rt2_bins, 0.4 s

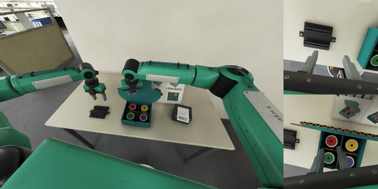R 527 184 224, 24 15 -96, 46 -89 -2, 30. L 471 393 174, 0 0 -100, 12 -99 0, 59. Base. Head 14 46. Camera 133 23 650, 67 17 -72, 24 -97 0

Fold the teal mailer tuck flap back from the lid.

0 125 122 198 122 144 98 255 128 128 128 128 128 128 117 128 128 128 128 128
